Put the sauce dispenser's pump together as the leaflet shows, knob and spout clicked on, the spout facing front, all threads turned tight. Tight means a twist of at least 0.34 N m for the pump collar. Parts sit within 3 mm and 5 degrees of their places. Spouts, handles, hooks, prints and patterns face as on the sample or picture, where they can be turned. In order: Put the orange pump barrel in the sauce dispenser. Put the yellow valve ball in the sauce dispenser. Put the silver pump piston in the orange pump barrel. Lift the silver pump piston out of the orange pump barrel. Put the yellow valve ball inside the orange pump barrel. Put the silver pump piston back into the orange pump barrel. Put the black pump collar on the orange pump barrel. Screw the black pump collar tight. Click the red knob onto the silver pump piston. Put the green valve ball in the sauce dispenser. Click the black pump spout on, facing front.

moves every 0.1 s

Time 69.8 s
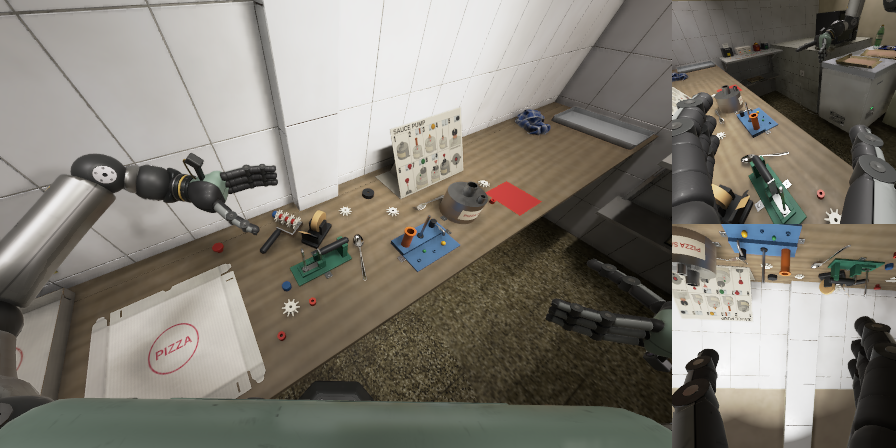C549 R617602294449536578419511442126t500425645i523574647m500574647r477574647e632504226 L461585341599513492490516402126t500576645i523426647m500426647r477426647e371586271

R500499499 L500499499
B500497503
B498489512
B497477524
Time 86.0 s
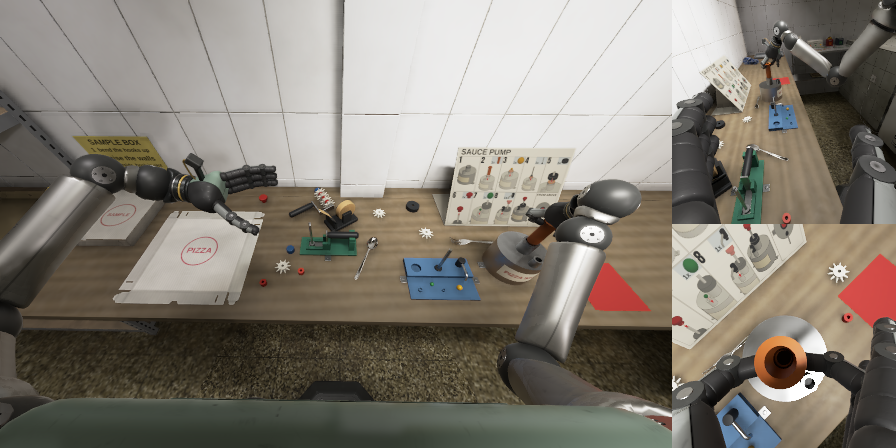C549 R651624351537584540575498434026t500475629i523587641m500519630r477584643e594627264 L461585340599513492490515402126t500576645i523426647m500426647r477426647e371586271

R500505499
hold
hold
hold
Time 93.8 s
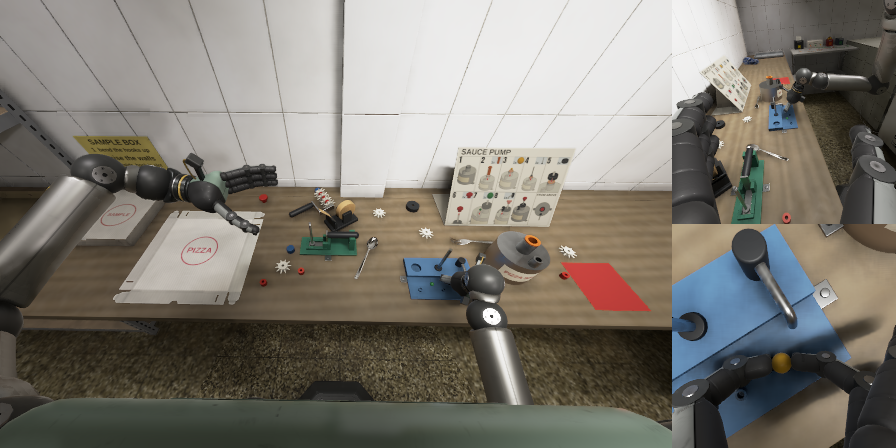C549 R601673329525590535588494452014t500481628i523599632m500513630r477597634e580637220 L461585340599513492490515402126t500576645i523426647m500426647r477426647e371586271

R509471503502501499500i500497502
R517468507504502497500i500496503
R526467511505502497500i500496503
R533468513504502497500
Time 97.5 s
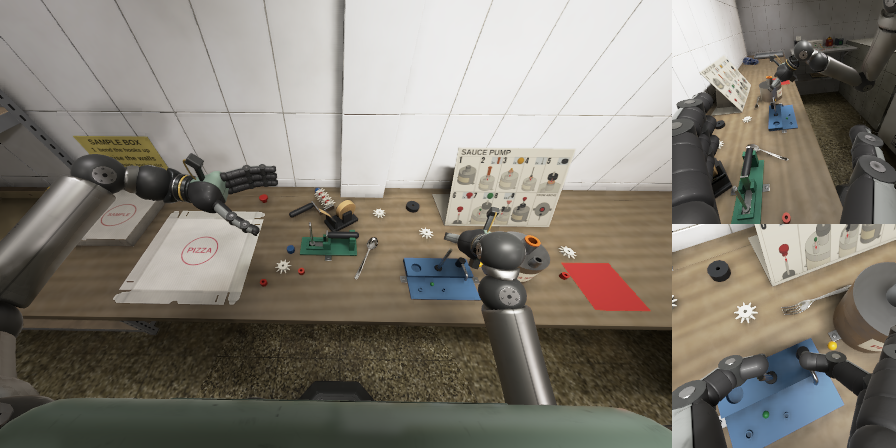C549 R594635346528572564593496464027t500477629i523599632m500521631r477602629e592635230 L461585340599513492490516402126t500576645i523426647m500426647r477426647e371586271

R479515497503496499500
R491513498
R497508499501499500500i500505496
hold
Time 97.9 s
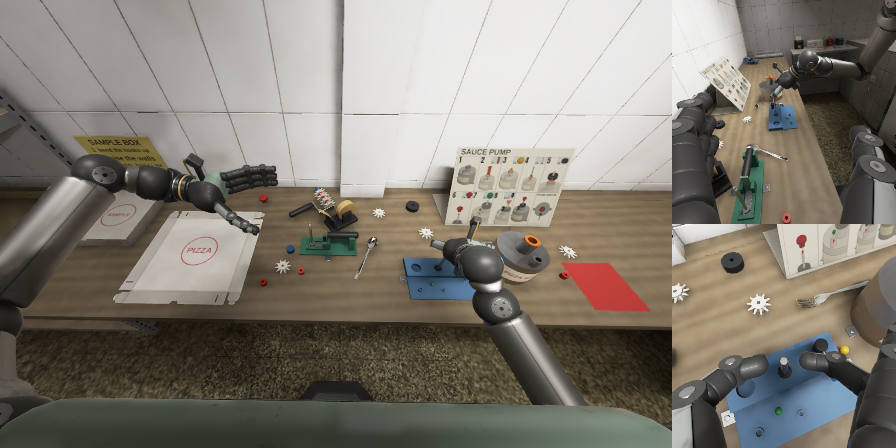C549 R588640346526570567594496467027t500477629i523598633m500521631r477602629e605628227 L461585340599513492490515402126t500576645i523426647m500426647r477426647e371586271

hold
Ri500503497
R501500499
R503504500i500502498
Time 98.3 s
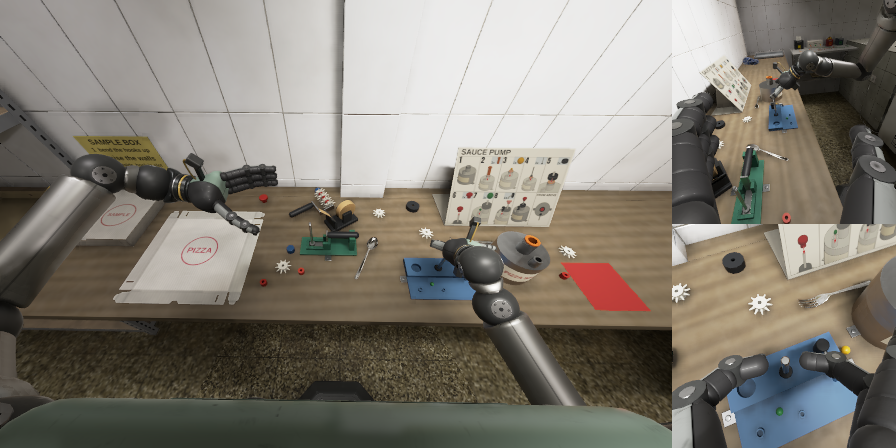C549 R588641346526570567594496467027t500477629i523600631m500521631r477602629e604628227 L461585340599513492490515402126t500576645i523426647m500426647r477426647e371586271

R504508501i500503497
R503512501
R502513500
R501513499
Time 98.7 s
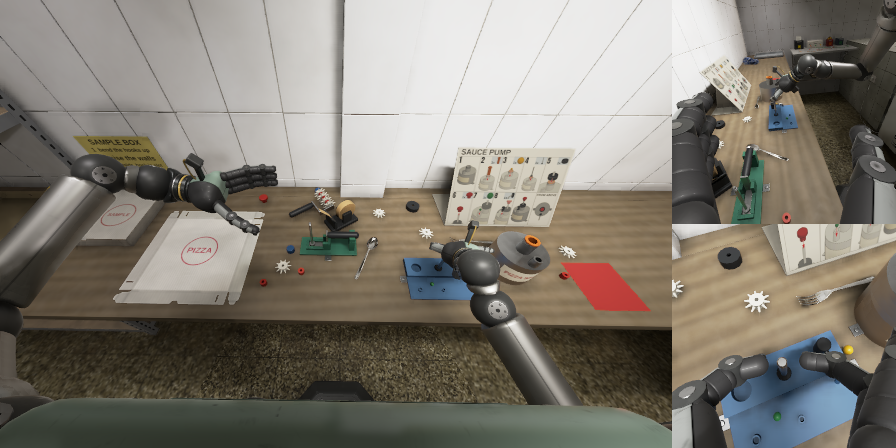C549 R589645346526570567594496467027t500477629i523600631m500521631r477602629e604628226 L461585340599513492490515402126t500576645i523426647m500426647r477426647e371586271

R500510499
R501505499
hold
hold
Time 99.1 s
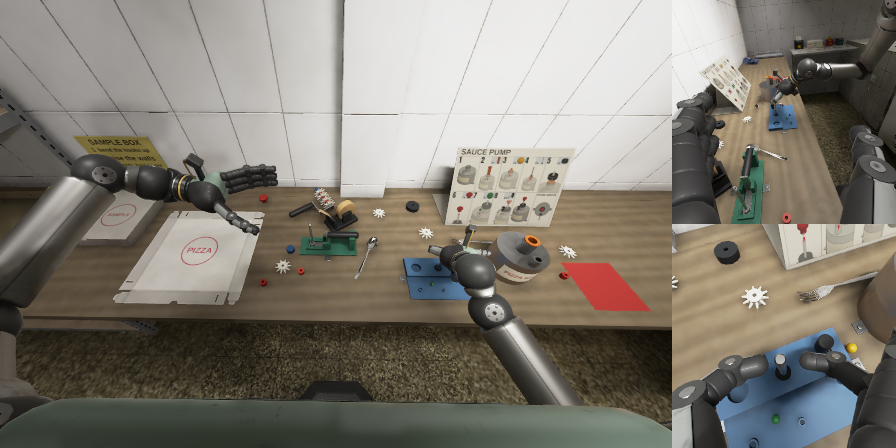C549 R589649346526570567594496467027t500477629i523600631m500521631r477602629e606627225 L461585340599513492490515402126t500576645i523426647m500426647r477426647e371586271

hold
Rt500504500i500502498m500496500
Rt500505500m500495500
Rm500495500
Rt500503500i500503497m500495500
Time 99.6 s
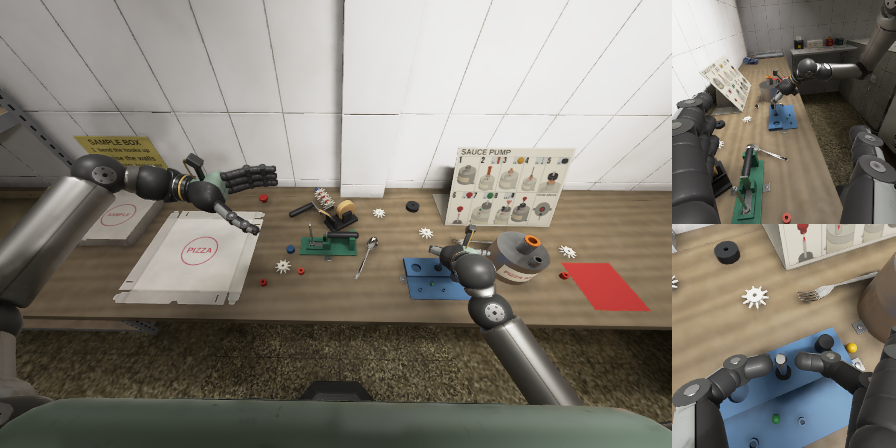C549 R589649346526570567594496467019t500481629i523599632m500517631r477602629e606627225 L461585340599513492490515402126t500576645i523426647m500426647r477426647e371586271

Rt500503500m500495500
Rt500503500m500495500
Rt500504500m500495500
Rt500504500m500495500
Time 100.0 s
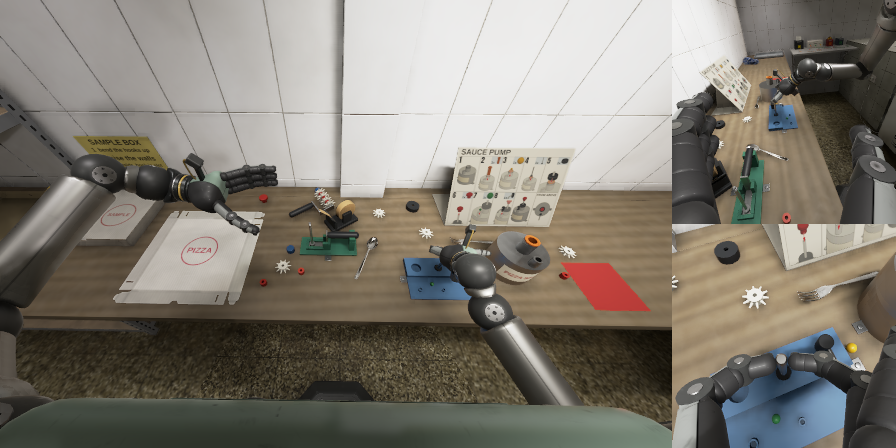C549 R589649346526570567594496467009t500484629i523599632m500511631r477602629e606627225 L461585340599513492490515402126t500576645i523426647m500426647r477426647e371586271

Rt500504500m500495500
Rt500501498m500497498
Rt500504496i500501499m500492494r500497503
Rt500508494i500498502m500487490r500495504
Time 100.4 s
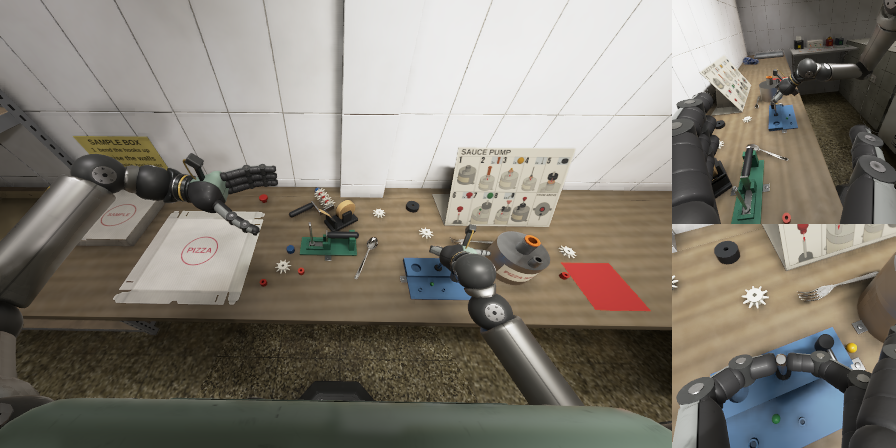C549 R589649346526570567594496467005t500486628i523598633m500509630r477601630e606627225 L461585340599513492490515402126t500576645i523426647m500426647r477426647e371586271

R500493499t500509494i500495504m500486490r500494505
R500483499t500509495i500494504m500485492r500494505
R506474500500502501500i500494504r500494505
R517469501500504501500i500494504r500493505
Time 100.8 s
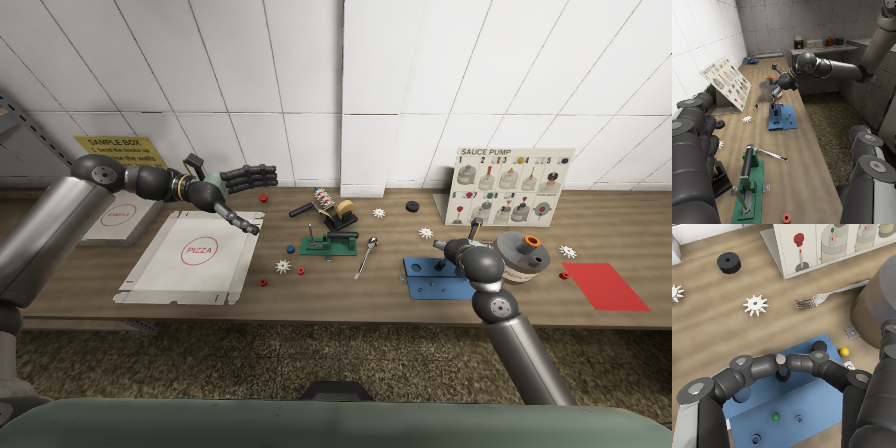C549 R591641347527570566594497465004t500486628i523591638m500508630r477594636e601630226 L461585340599513492490515402126t500576645i523426647m500426647r477426647e371586271

R527467501500506500500i500493504m500486491r500493504
R536467501500507499500i500493504r500493504
R542469501500508500500i500495503r500493504
R544471502500508500500i500495503r500493504
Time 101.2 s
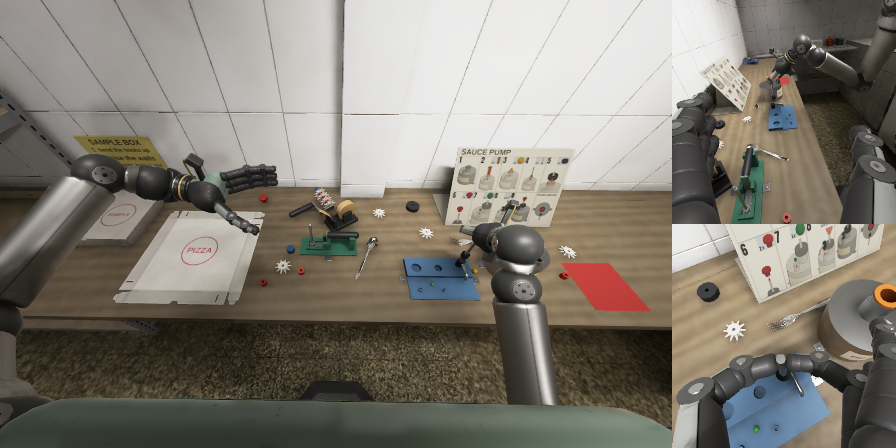C549 R605628348532570564590497457004t500486628i523584642m500508630r477586641e588636234 L461585340599513492490515402126t500576645i523426647m500426647r477426647e371586271

R545472503500509500500r500493504
R546473502500509500500i500498501r500494503
R547474502500509499500
R549475502501509499500
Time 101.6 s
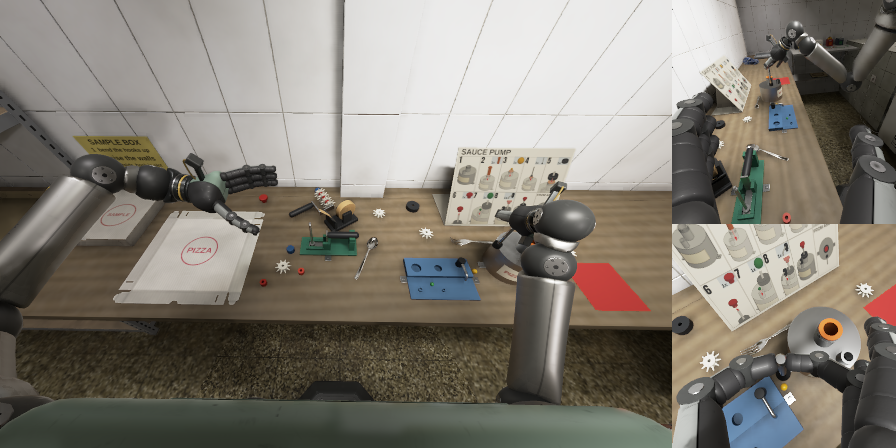C549 R628616349542570558583496445004t500486628i523581644m500508630r477579645e589634248 L461585340599513492490515402126t500576645i523426647m500426647r477426647e371586271

R548478502501508500500
R547481503500508500500
R542485502500507500500
R534491501500505500500
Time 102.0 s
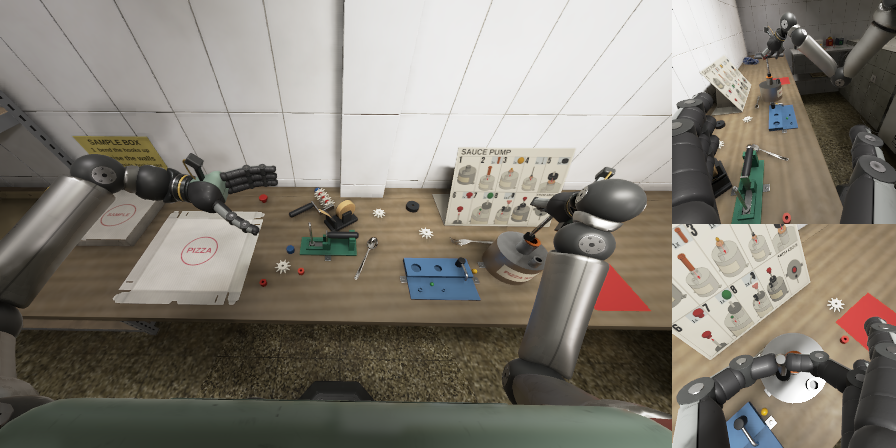C549 R647609351547570554577497436004t500486628i523581644m500508630r477578645e594629258 L461585340599513492490515402126t500576645i523426647m500426647r477426647e371586271

R523499500
R511506499500501499500
R502508499
R500504499
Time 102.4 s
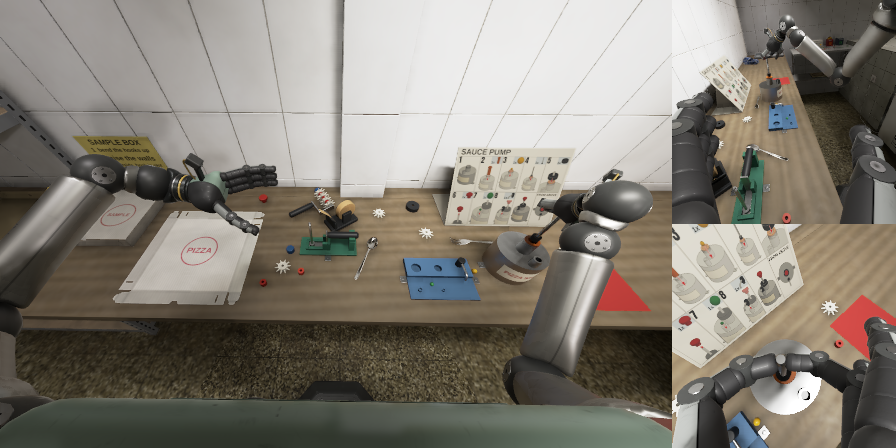C549 R651611351548570553576496435004t500486628i523581644m500508630r477578645e595629259 L461585340599513492490515402126t500576645i523426647m500426647r477426647e371586271

hold
hold
R501500499
R501502499501500499500
R501504499
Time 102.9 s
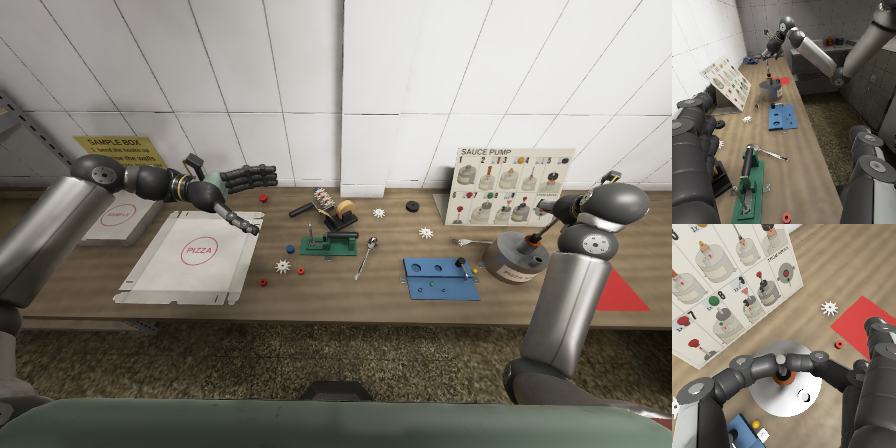C549 R651612352549570553576496435004t500486628i523581644m500508630r477578645e595629258 L461585340599513492490515402126t500576645i523426647m500426647r477426647e371586271

R501505499
R501505499
R500505499
R500505499
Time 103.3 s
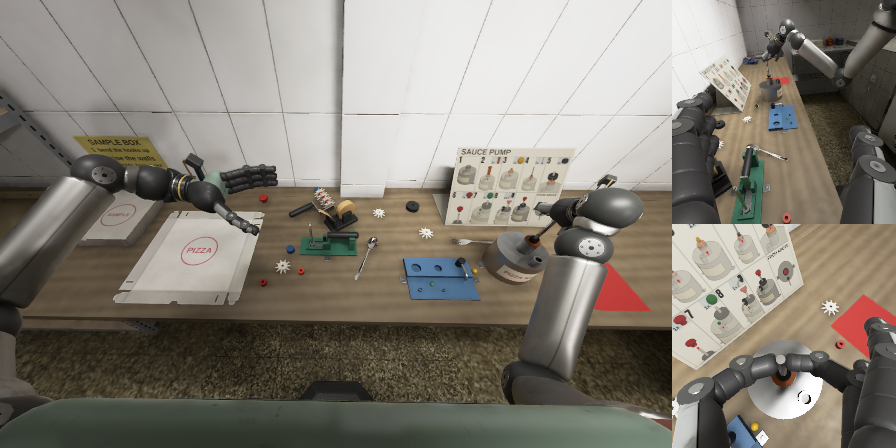C549 R652614352549569553576496435004t500486628i523581644m500508630r477578645e594630257 L461585340599513492490515402126t500576645i523426647m500426647r477426647e371586271

R500505499
R500504499
R500502499
hold
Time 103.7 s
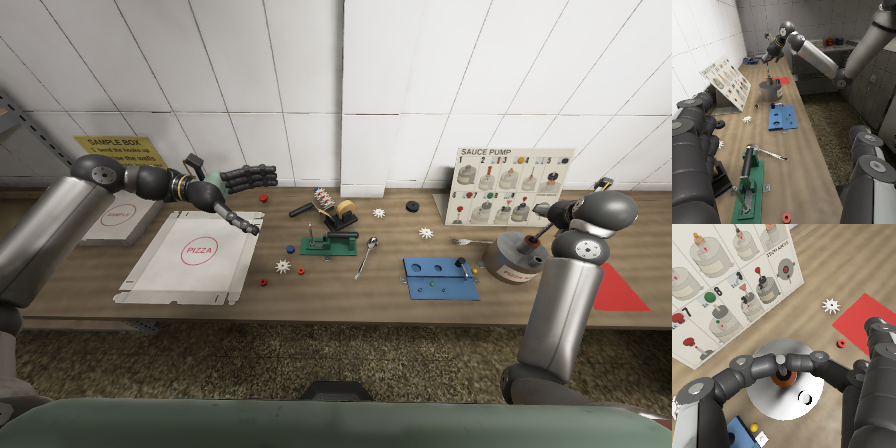C549 R652616352549569553576496435004t500486628i523581644m500508630r477578645e593630256 L461585340599513492490515402126t500576645i523426647m500426647r477426647e371586271

hold
R500508499
R500518499
R500523498
R500523498
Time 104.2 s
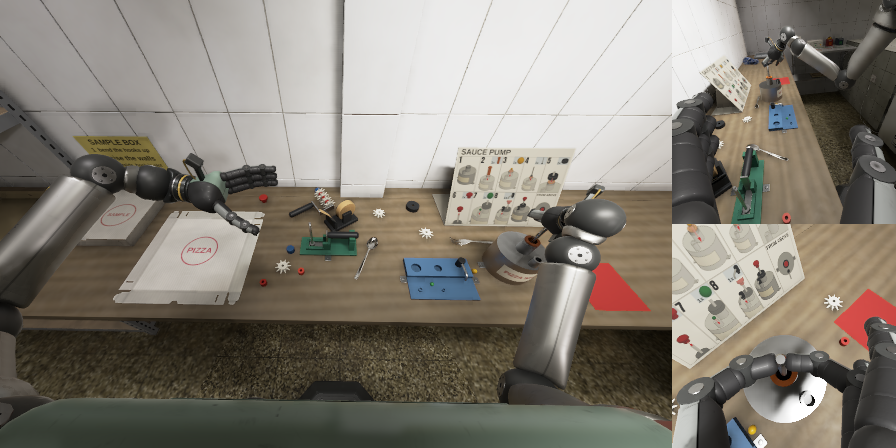C549 R652623352549569553576496435004t500486628i523581644m500508630r477578645e591632254 L461585340599513492490515402126t500576645i523426647m500426647r477426647e371586271

R500521499
R501516499
R501509499500500499500
hold
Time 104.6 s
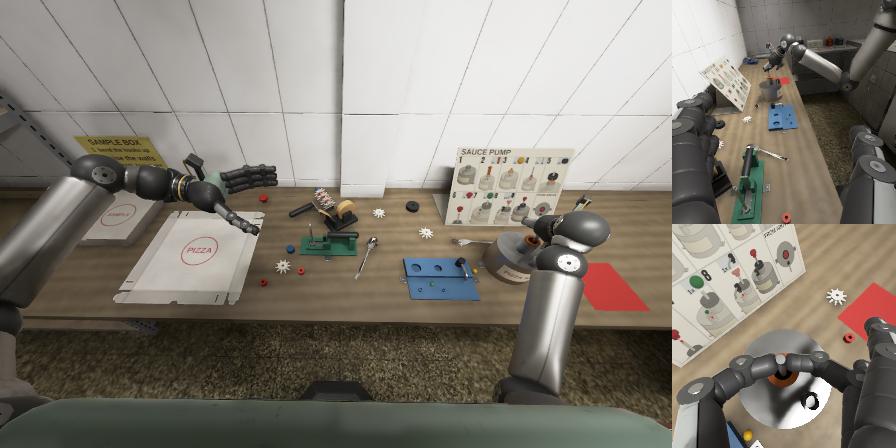C549 R652629352549569553576496435004t500486628i523581644m500508630r477578645e589634251 L461585340599513492490515402126t500576645i523426647m500426647r477426647e371586271

hold
hold
hold
Li500495498r500495498
Li500487494r500487494
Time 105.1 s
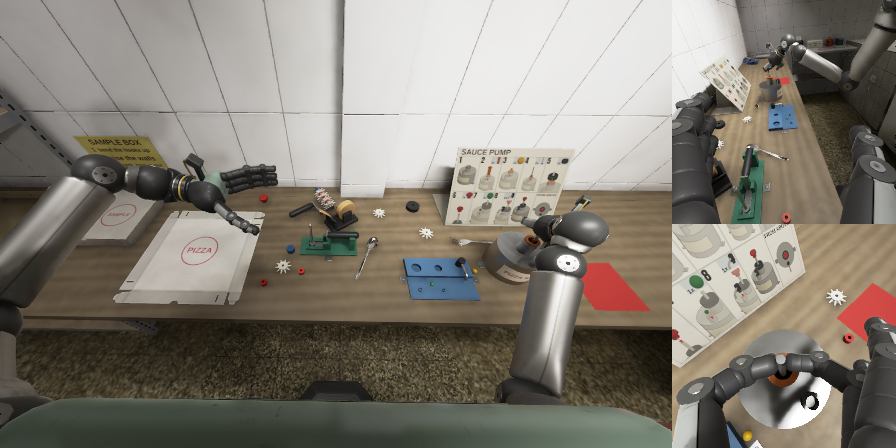C549 R652629352550569553576496435004t500486628i523581644m500508630r477578645e589634251 L461585340599513492490515402126t500576645i523425646m500426647r477425646e371586271

Li500481490r500481490
Li500485491r500485491
Li500487491r500487491
Li500488491r500488491
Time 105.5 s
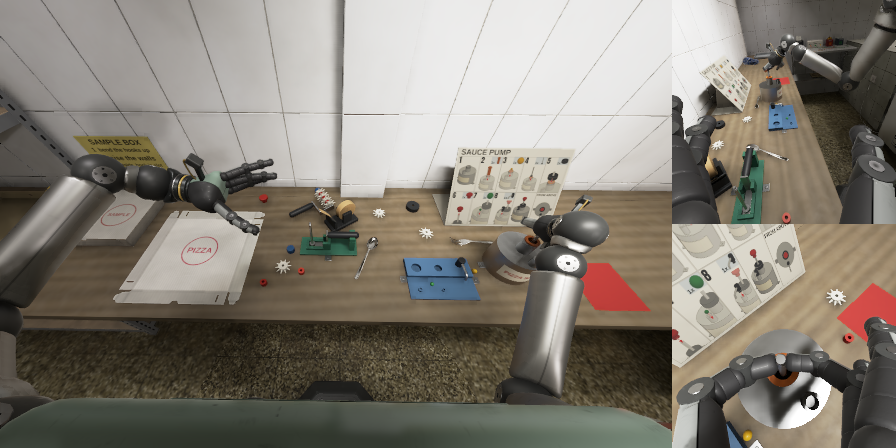C549 R652629352550569553576496435004t500486628i523581644m500508630r477578645e589634251 L461585340599513492490515402126t500576645i523406636m500426647r477406636e371586271

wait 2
Rt500507497i500499500m500489493 Lt500498500m500502500
R500502499t500502499i500499500m500496498 Lt500495500m500505500
Rt500499500i500501500m500499500 Lt500492500m500508500
R501499499i500501500m500501500 Lt500490500m500510500
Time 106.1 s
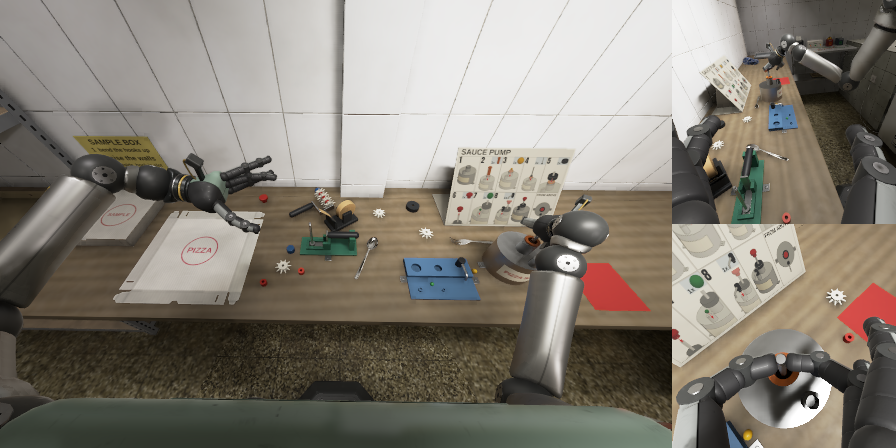C549 R652629352549569553576496435006t500485628i523581644m500509630r477578645e589633251 L461585340599513492490515402121t500571645i523397629m500432647r477397629e371586271

R501489499t500499500 Lt500490500m500510500
R501478499t500499500m500501500 Lt500491500m500510500
R500475499t500497500m500503500 Lt500493500m500510500
R500479499t500493500i500507496m500508500r500508496 Lt500494500m500511500
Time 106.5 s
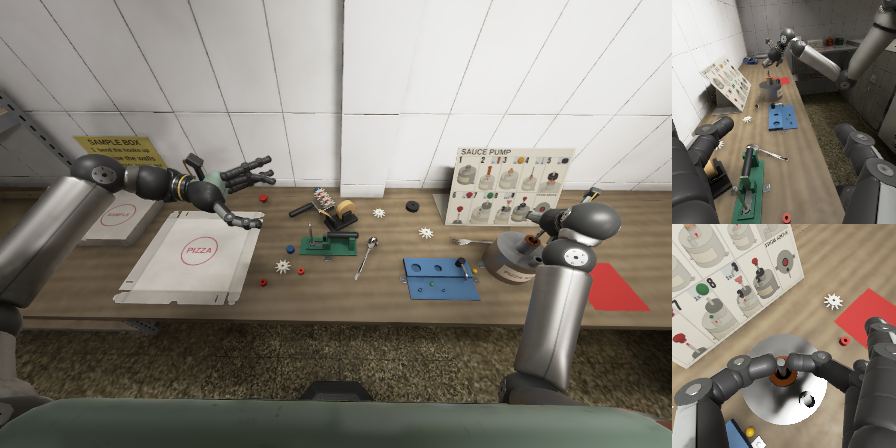C549 R652622352549569553576496435009t500484628i523581644m500510630r477578645e592632253 L461585340599513492490515402098t500560646i523397629m500444647r477397629e371586271

R500489499t500492501i500511493m500510500r500514492 Lt500494499m500511500
Ri500512492m500508500r500514492 Lt500493499m500511496
R500499499t500498500i500511492r500513491 Lt500492499m500511491
Ri500511492r500511492 Lt500492500m500511488
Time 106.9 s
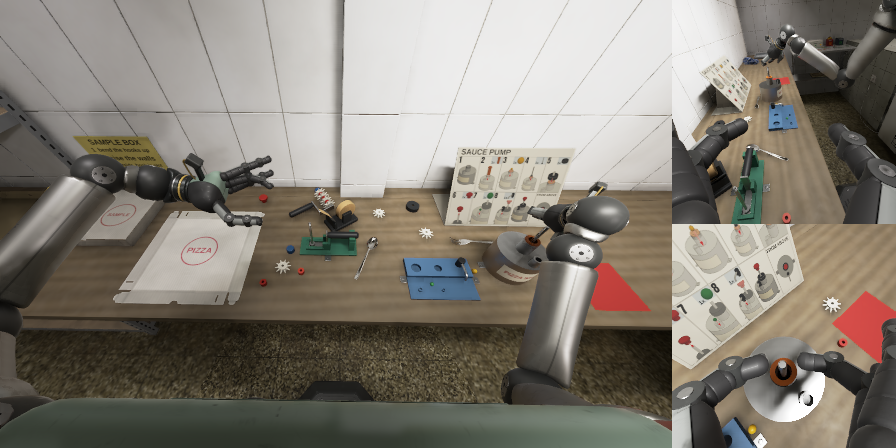C549 R652619352549569553576495435024t500477629i523592637m500519630r477592637e593631254 L461585340599513492490515402078t500553645i523397629m500457645r477397629e371586271

Ri500508493m500501500r500508493 Lt500491498m500510488
Ri500505496r500505496 Lt500491494m500510492
L500499498t500491491m500510496
L500499497t500491488
